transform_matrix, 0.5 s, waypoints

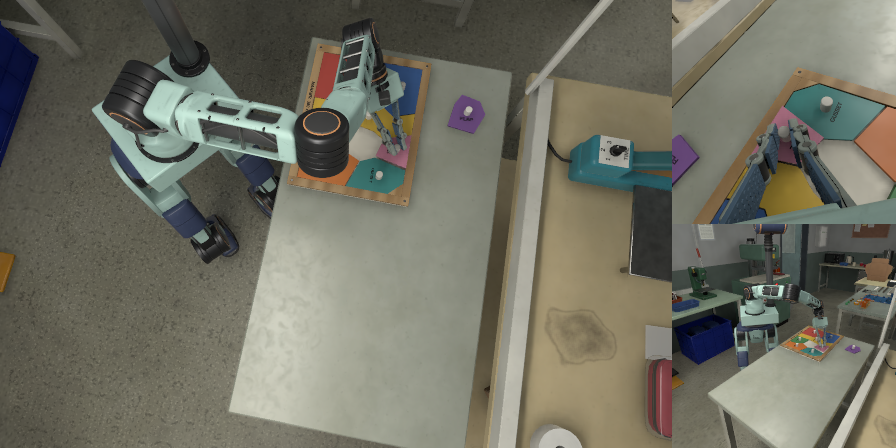R 332 420 50, 68 -10 -73, -14 -99 0, 17. Camera 570 21 1164, -15 13 -98, 63 78 1
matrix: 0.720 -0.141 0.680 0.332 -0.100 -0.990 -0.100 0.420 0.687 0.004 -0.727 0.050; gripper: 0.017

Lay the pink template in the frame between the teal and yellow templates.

matrix: 0.720 -0.141 0.680 0.334 -0.100 -0.990 -0.100 0.420 0.687 0.004 -0.727 0.040; gripper: 0.000
